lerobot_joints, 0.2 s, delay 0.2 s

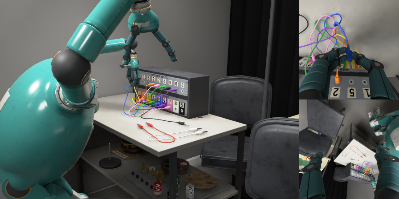R joints 107 129 -28 102 139 -115 -116, 281 -402 392, 24 25 -94, -83 55 -7, 126, tips 0 -75 146, 12 74 147, -12 74 147. L joints 88 104 -45 106 104 -97 -41, 457 419 157, 5 2 -100, -33 94 1, 7, tips 0 13 145, 12 -12 146, -12 -11 146. Torso joints 365. Base. Camera -26 -1320 490, 31 92 -23, 95 -32 0
{"right_j1.pos": 106.9, "right_j2.pos": 128.7, "right_j3.pos": -27.9, "right_j4.pos": 102.3, "right_j5.pos": 139.3, "right_j6.pos": -115.1, "right_j7.pos": -116.4, "right_grip.pos": 100, "right_thumb_x.pos": 0.0, "right_thumb_y.pos": -74.9, "right_thumb_z.pos": 145.6, "right_index_x.pos": 11.5, "right_index_y.pos": 73.7, "right_index_z.pos": 146.7, "right_middle_x.pos": -11.5, "right_middle_y.pos": 73.7, "right_middle_z.pos": 146.7, "left_j1.pos": 88.1, "left_j2.pos": 103.9, "left_j3.pos": -44.8, "left_j4.pos": 106.4, "left_j5.pos": 104.2, "left_j6.pos": -96.9, "left_j7.pos": -40.8, "left_grip.pos": 6, "left_thumb_x.pos": 0.0, "left_thumb_y.pos": 12.8, "left_thumb_z.pos": 144.7, "left_index_x.pos": 11.5, "left_index_y.pos": -12.2, "left_index_z.pos": 146.0, "left_middle_x.pos": -11.5, "left_middle_y.pos": -10.9, "left_middle_z.pos": 146.4, "t1.pos": 365.1, "forward.pos": 0.0, "left.pos": 0.0, "turn_left.pos": 0.0}

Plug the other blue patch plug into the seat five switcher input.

{"right_j1.pos": 106.9, "right_j2.pos": 128.7, "right_j3.pos": -27.8, "right_j4.pos": 102.3, "right_j5.pos": 139.3, "right_j6.pos": -115.2, "right_j7.pos": -116.4, "right_grip.pos": 100, "right_thumb_x.pos": 0.0, "right_thumb_y.pos": -74.9, "right_thumb_z.pos": 145.6, "right_index_x.pos": 11.5, "right_index_y.pos": 73.6, "right_index_z.pos": 146.8, "right_middle_x.pos": -11.5, "right_middle_y.pos": 73.6, "right_middle_z.pos": 146.8, "left_j1.pos": 88.7, "left_j2.pos": 101.2, "left_j3.pos": -44.8, "left_j4.pos": 102.0, "left_j5.pos": 102.4, "left_j6.pos": -98.8, "left_j7.pos": -46.4, "left_grip.pos": 0, "left_thumb_x.pos": 0.0, "left_thumb_y.pos": -8.5, "left_thumb_z.pos": 133.6, "left_index_x.pos": 11.5, "left_index_y.pos": 4.0, "left_index_z.pos": 138.9, "left_middle_x.pos": -11.5, "left_middle_y.pos": 7.7, "left_middle_z.pos": 137.3, "t1.pos": 365.1, "forward.pos": 0.3, "left.pos": 0.0, "turn_left.pos": 0.0}
